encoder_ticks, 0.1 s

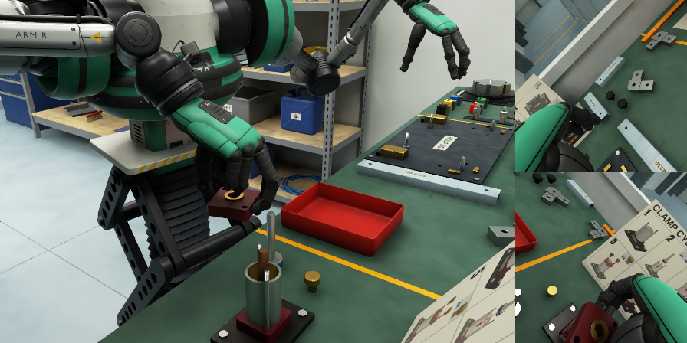R joints 119 72 -114 139 72 -55 41, 381 -138 181, 0 0 -100, 85 53 0, 51, tips 16 12 124, 24 77 125, 7 77 125, -10 41 57, -22 42 51. L joints -14 52 60 130 74 -103 6, 315 447 258, 1 0 -100, -100 0 -1, 96, tips 15 12 123, 21 -106 124, 4 -106 125, -12 -107 122, -28 -104 102. Torso joints 319. Base. Camera 777 -443 435, -69 60 -40, 66 75 -2
3404,2869,754,3628,2873,1425,2514,51,16,12,124,24,77,125,7,77,125,-10,41,57,-22,42,51,1885,2642,2736,3530,2887,878,2115,96,15,12,123,21,-106,124,4,-106,125,-12,-107,122,-28,-104,102,319,0,0,2048

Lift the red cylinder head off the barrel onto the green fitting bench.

3316,2907,703,3615,2928,1553,2198,36,17,35,120,23,66,123,6,64,122,-11,42,56,-21,41,52,1885,2643,2735,3528,2886,880,2114,96,15,12,123,21,-106,124,4,-106,125,-12,-107,122,-28,-104,102,319,0,0,2048
